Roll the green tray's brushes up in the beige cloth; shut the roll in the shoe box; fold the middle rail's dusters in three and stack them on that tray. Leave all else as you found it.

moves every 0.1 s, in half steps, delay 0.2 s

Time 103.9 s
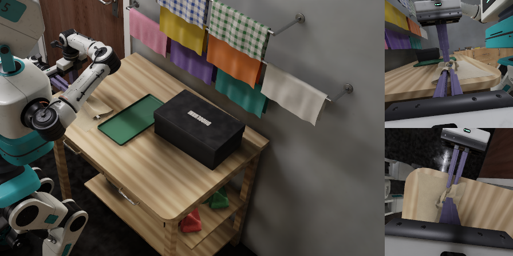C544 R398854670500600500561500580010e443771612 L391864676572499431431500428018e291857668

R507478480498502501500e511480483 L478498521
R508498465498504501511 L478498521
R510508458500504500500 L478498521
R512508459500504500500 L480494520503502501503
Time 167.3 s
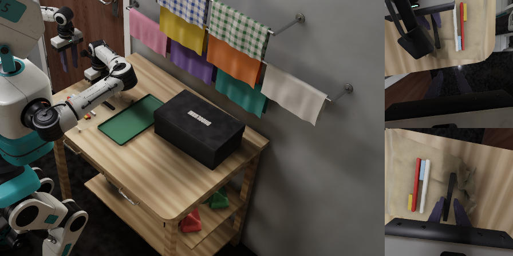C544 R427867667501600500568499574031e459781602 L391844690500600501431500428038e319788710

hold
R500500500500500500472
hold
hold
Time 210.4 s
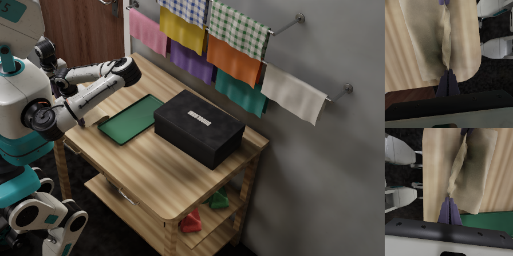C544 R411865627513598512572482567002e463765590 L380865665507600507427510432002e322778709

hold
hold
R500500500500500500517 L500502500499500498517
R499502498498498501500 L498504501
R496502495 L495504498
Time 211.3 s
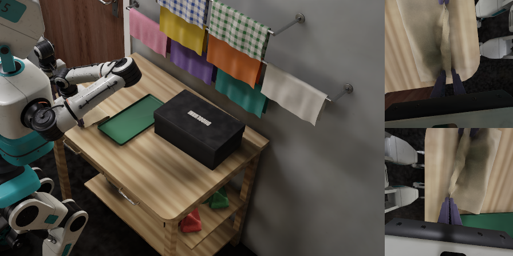C544 R409866625510599510572486568015e464766590 L379866664506600505427508432019e321778709

R482502486494500507500 L481502484494500507500
R484498485494500507500 L481498484494500507500
R487492488494500507513 L484492485494500507513
R493478492494500507500 L489478489494500507500
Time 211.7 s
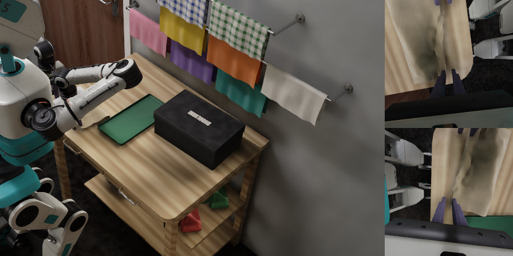C544 R406866622506600505572492568019e464767590 L375866660501600501426501432019e321779709

R499468498494500507500 L496468495
R503476501 L500476500
hold
hold
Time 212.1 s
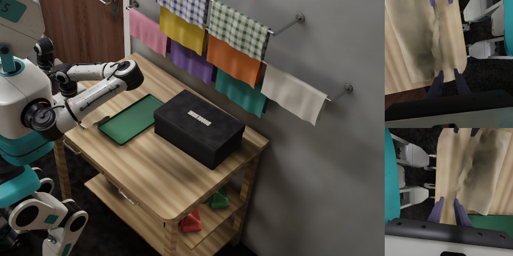C544 R405861621501600502573498569032e466766587 L374861659498600498426498432032e320777709

hold
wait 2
R518480513497500503519 L514480514499498503519
R540460528497502503538 L528460528499498503538e499480496
R557460538 L543458539500500500500e500478496
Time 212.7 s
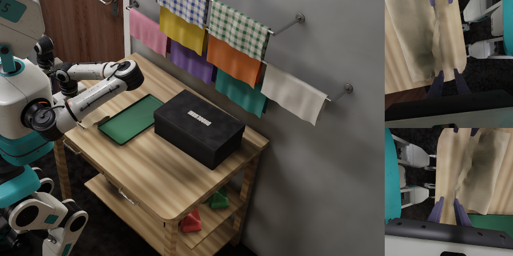C544 R406859622501600501573499569032e467766585 L374859660497600498427497432032e320776708

R563468547498500501540e510494475 L548470548503500497540e507486495
R565480548498500501525 L551482551503500497530e512494498
R562490545499500498509 L549490550503500497514e516498498
R550500537 L540498538
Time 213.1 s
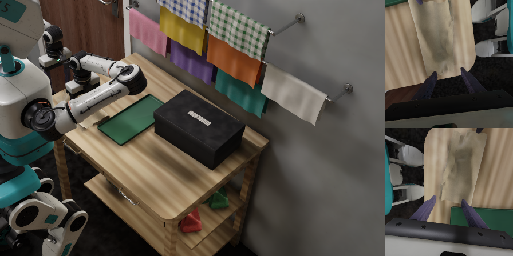C544 R419852632499600499573501568087e469765579 L384852670499600499427498432087e321773708

R535502530 L530502529
R519502516502500499500 L517502517
R507502506
hold
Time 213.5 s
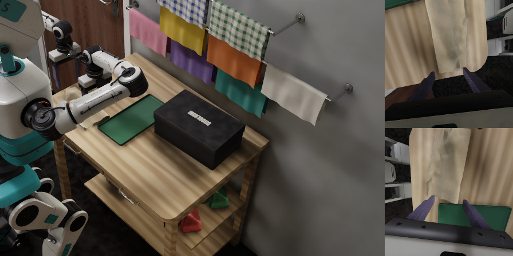C544 R428852638500600499573501568089e470767579 L391852677499600499427499432089e324774708

hold
R500516500 L500518500
R502532499 L501534502502500499500
R501538497 L501540502
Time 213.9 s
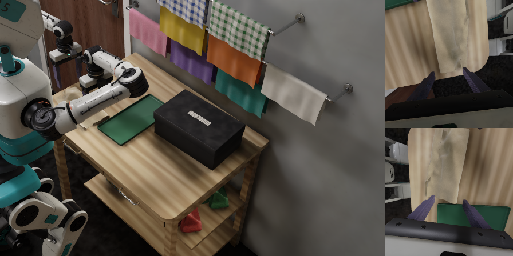C544 R428853638500600500573500568089e470768579 L391853677500600500427499432089e324774708

R501538497 L501538502
R501538497 L501538502
R501536497 L501536502
R502528499502500499500 L500528500
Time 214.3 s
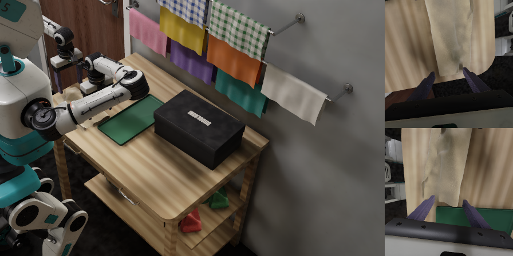C544 R428862638500600500573500568089e471772580 L391862677500600500427500432089e325778708

R500518500e496500506 L498518501501500497500
R500512500e498498505 L498512501e499500498
R500510500 L500510500500500500500
R502506499500500500500 L502506499
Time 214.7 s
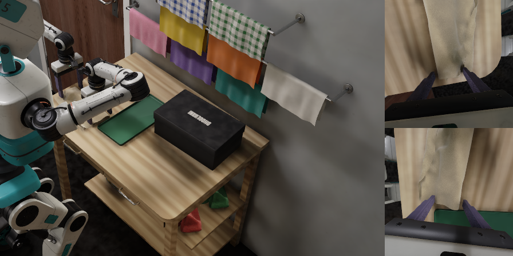C544 R428867638500600500573500568089e471774581 L391867677500600501427501432089e325780709

L500504500
hold
hold
R500500500500500500497 L500500500500500500497
L501500502
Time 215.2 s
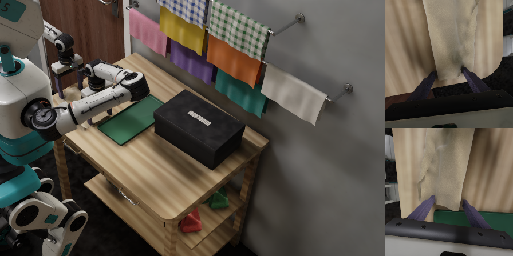C544 R428867638500600500573500568089e471774581 L391868677500600501427500432089e326780709

R501500502
hold
R500500500500500500497 L500500500500500500497
R500500500500500500497
R500500500500500500497 L500500500500500500497
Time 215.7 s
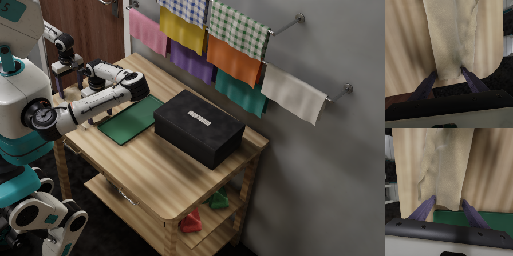C544 R428867638500600500573500568085e471774582 L391868677500600500427500432083e326780709

R500500500500500500497
R500500500500500500497 L503500501500500500497
R503500501500500500497
R503500501500500500497 L500500500500500500497
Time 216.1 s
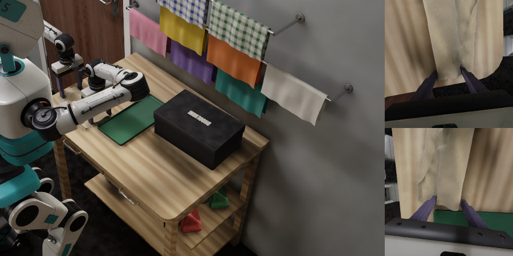C544 R428867638500600500573500568079e471774582 L392868677500600500427500432077e326781709

R500500500500500500497
R500500500500500500497 L500500500500500500497
R500500500500500500497 L501500502
R501500502500500500497 L501500502500500500497
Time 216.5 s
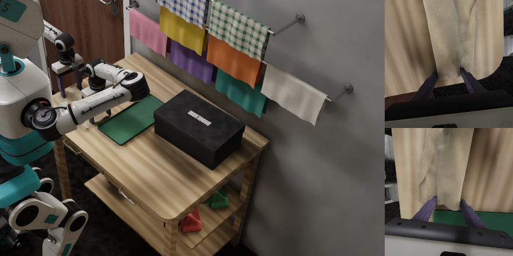C544 R429867638500600500573500568073e471774581 L392868677500600500427500432072e326781709

R501500502500500500497
R500500500500500500497 L500500500500500500497
R500500500500500500496
L500500500500500500497
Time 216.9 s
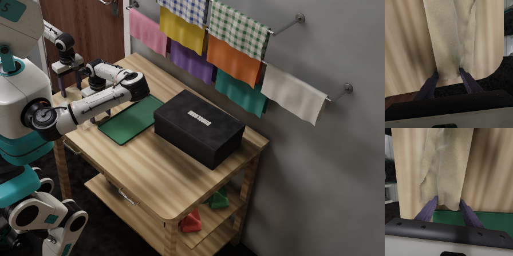C544 R429867638500600500573500568067e471774582 L392868678500600500427500432066e326781709

hold
R500500500500500500497 L500500500500500500497
L503500501
R503500501500500500497 L503500501500500500497
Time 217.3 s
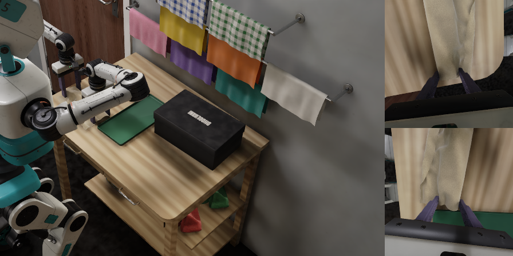C544 R429867638500600500573500568062e471774582 L392868678500600500427500432060e326781709

hold
R500502500500500500497 L500500500500500500497
hold
hold
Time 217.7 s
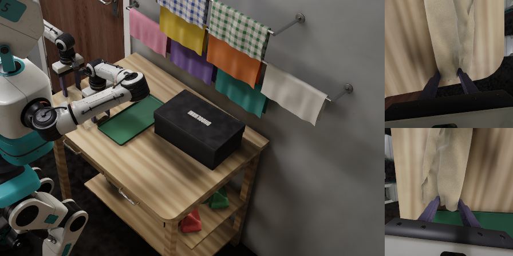C544 R429867638500600500573500568056e471774582 L392868678500600500427500432054e326781709

hold
R500498500500500500497 L500500500500500500497
hold
R503500501500500500497 L501500502500500500497
hold
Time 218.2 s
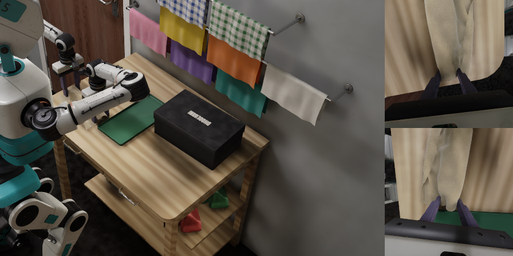C544 R429867638500600500573500568053e471774582 L392868678500600500427500432051e326781709

R500500500500500500497
R500500500
hold
hold
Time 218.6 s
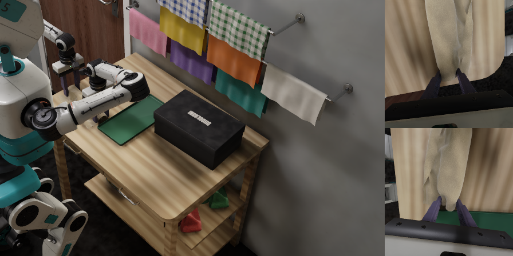C544 R429867638500600500573500568047e471774582 L392868678500600500427500432048e326781709

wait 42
R500500500500500500497 L500500500500500500497
hold
R501500502
R501500502500500500497 L503500501
L503500501500500500497
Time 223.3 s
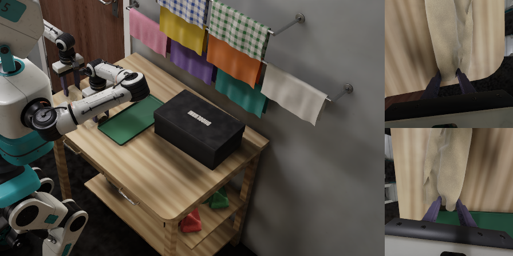C544 R429867638500600500573500568044e471774582 L392868678500600500427500432047e326781709

R500500500500500500497 L500500500
L499500498500500500497
L500500500
hold
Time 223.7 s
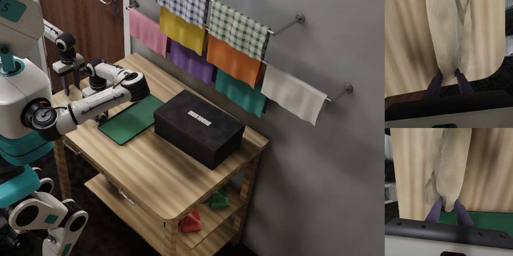C544 R429867639500600500573500568038e471775582 L392868678500600500427500432039e327781709

hold
R500500500500500500497 L500500500500500500497
hold
R500500500500500500497 L501500502500500500497
hold
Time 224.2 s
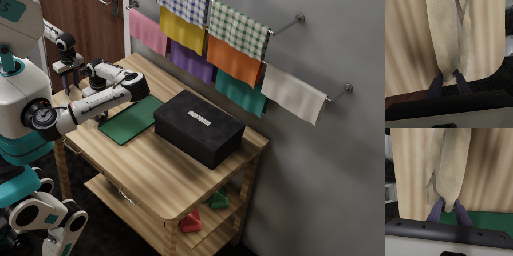C544 R429867639500600500573500568035e471774582 L392868678500600500427500432036e327781709

R501502502500500500497 L500500500500500500497
hold
R500500500
hold
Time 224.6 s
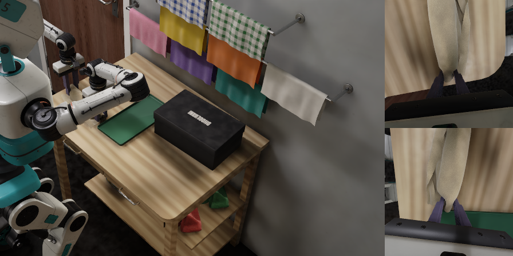C544 R429868639500600500573500568030e471775582 L393868678500600500427500432030e327781709

hold
hold
hold
hold
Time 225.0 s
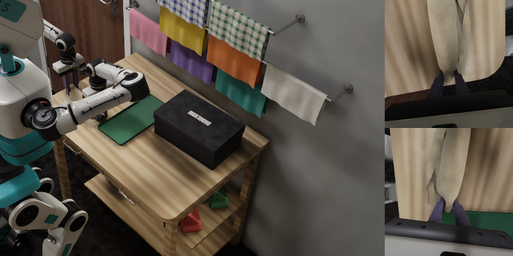C544 R429868639500600500573500568029e471775582 L393868678500600500427500432030e327781709

hold
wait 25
R500500500500500500497 L500500500500500500497
hold
hold
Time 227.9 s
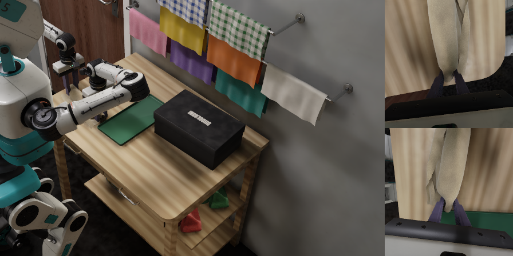C544 R429868639500600500573500568029e471775582 L393868678500600500427500432030e327781709

L500500500500500500497
R500500500500500500497
L500500500500500500497
R500500500500500500497
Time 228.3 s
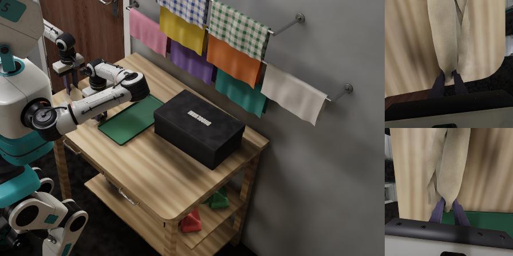C544 R429867639500600500573500568024e471775582 L393868678500600500427500432024e327781709

L500500500500500500497
R500500500500500500497
L500500500500500500497
R500500500500500500497
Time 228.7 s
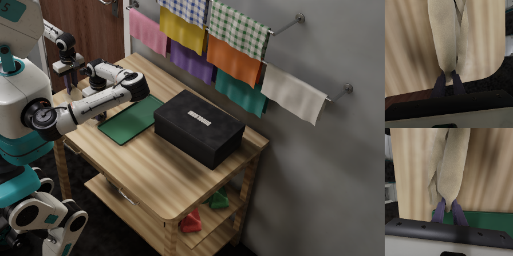C544 R429867639500600500573500568018e471775582 L393867678500600500427500432019e327781709

L500500500500500500497
hold
hold
R502502499500500500497 L500502500500500500497
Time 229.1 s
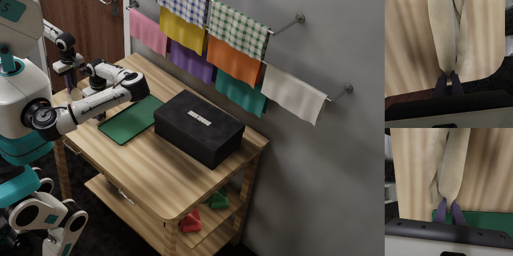C544 R429867639500600500573500568015e471775582 L393867678500600500427500432014e327781709

hold
R500500500500500500497 L500500500500500500497
hold
R500500500500500500497
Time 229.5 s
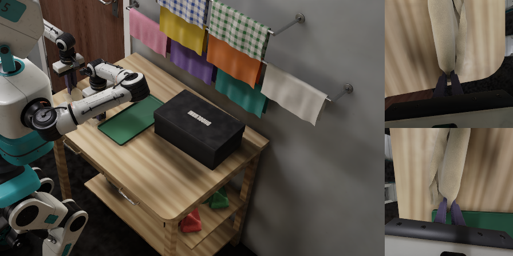C544 R429868639500600500573500568011e471775581 L393867678500600500427500432010e327781709

hold
R500500500500500500497
hold
R500502500
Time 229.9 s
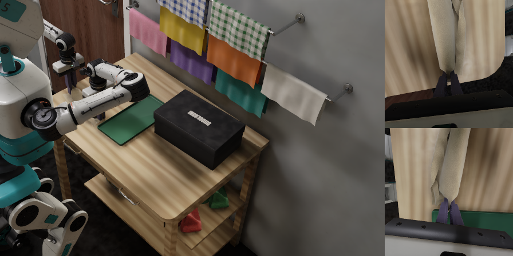C544 R429867639500600500573500568004e471775581 L393867678500600500427500432010e326781709

L500502500
hold
R500502500500500500506
hold
hold
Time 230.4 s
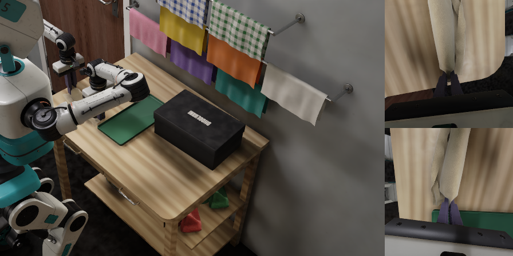C544 R429867639500600501573500568004e471775581 L393867678500600500427500432010e326781709

hold
hold
hold
hold
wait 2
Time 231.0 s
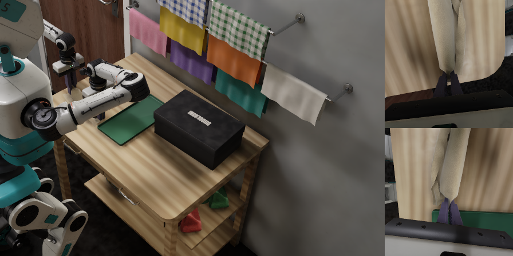C544 R429867639500600501573500568005e471775581 L393867678500600500427500432010e326781709

hold
hold
hold
hold
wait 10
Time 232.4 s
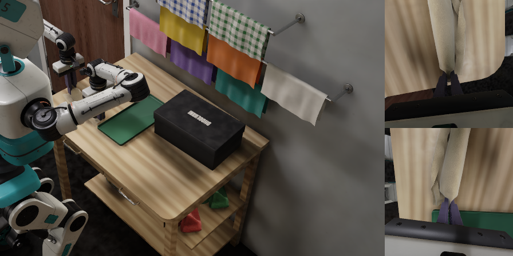C544 R429867639500600501573500568005e471775581 L393867678500600500427500432010e326781709

hold
hold
hold
hold
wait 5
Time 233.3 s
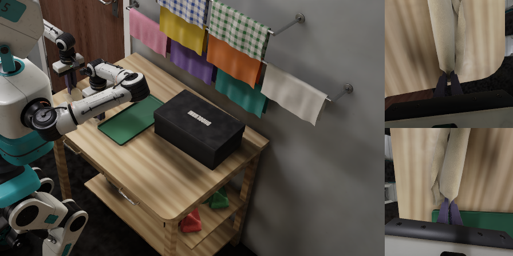C544 R429867639500600501573500568005e471775581 L393867678500600500427500432010e326781709

hold
hold
hold
hold
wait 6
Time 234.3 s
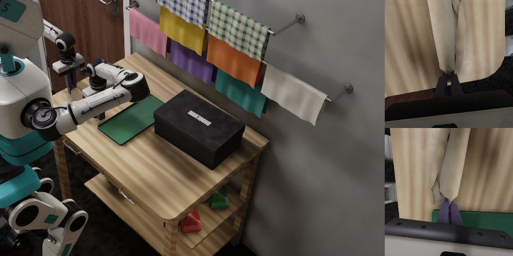C544 R429867639500600501573500568005e471775581 L393867678500600500427500432010e326781709

hold
hold
hold
hold
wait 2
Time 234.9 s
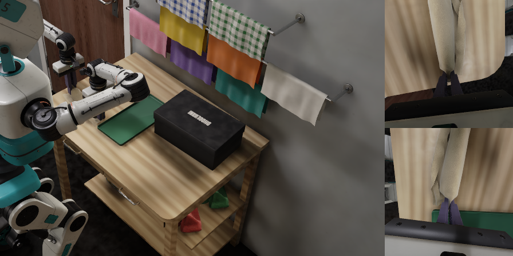C544 R429867639500600501573500568005e471775581 L393867678500600500427500432010e326781709

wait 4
R500496500 L500496500
R498490501497500499500 L500490500
R499484503 L502484499
R500480504500500500500 L504480499
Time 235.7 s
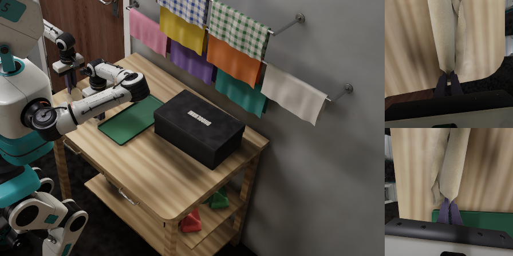C544 R429867639500600500573500568005e471774582 L392867678500600500427500432010e326780709

R502474506 L506474500
R502470506 L507470502500500500497
R505464509 L508464505500500500506
R511460511 L512460508
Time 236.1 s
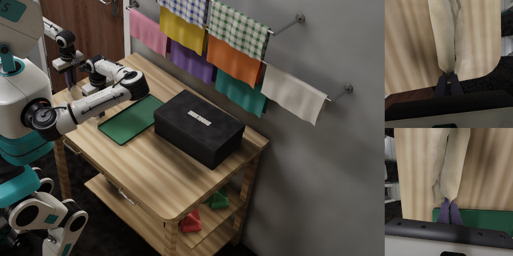C544 R430862639500600500573500568004e471772581 L393862678500600500427500432010e326778708

R515456516 L518456513e504478494
R518456519e492478497 L522456518e508476493
R524456523 L525456521
R527458526 L528458524
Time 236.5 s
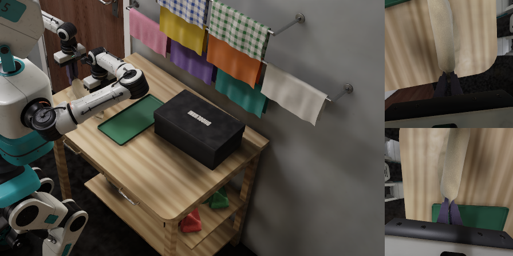C544 R432853642500600500573500568005e470768580 L396853681500600501427500432010e327774707

R530466529 L531464527
R531472531 L533472530
R530480529 L530480529
R524488525 L526488522
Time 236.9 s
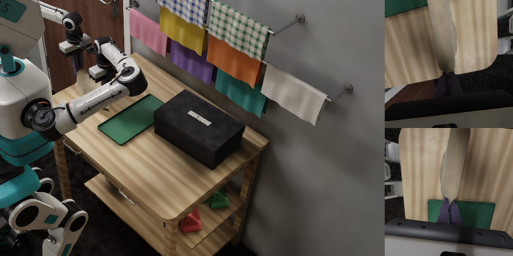C544 R438845648500600499573500568005e469766581 L402845686500600500427500432010e330772706

R514494514 L516494513
hold
hold
hold
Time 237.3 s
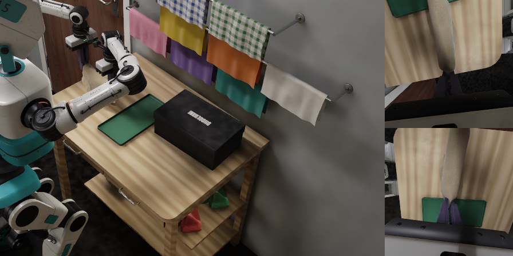C544 R443842652500600499573500568005e468767582 L407842691500600500427500432010e333771705

hold
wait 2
R501516504 L503516501
R504532505501500502500 L505532502498500501500
R503540503e503512503 L504540500e505512502
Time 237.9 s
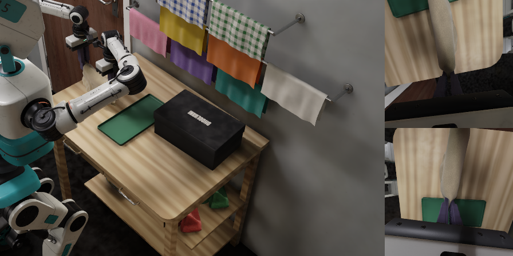C544 R443843652500600500573500568005e469767582 L407843691500600501427501432010e333772706

R500536500 L502536499
R492532497 L496530495
R489528493 L490530491
R487524488 L486526486
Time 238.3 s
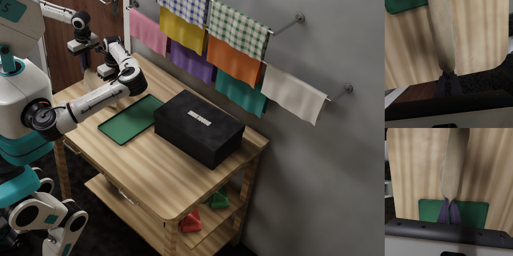C544 R443851652500600500573500568005e469770583 L407851691500600500427500432010e334775706

R481524484 L482522481
R478522481 L479520478
R474520478 L476520477
R472518476 L474520476
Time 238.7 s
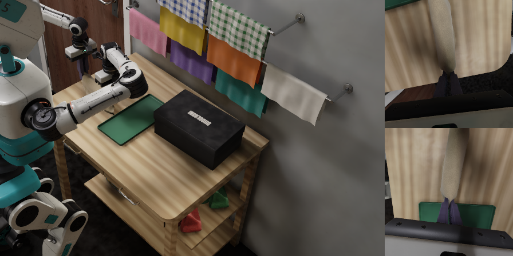C544 R440856649500600500573500568005e470772582 L404856688500600500427500432010e332777707

R472520476 L474520476
R472520476 L474520476e486500503
R472518476 L474518476
R474516478e499494498 L476516475
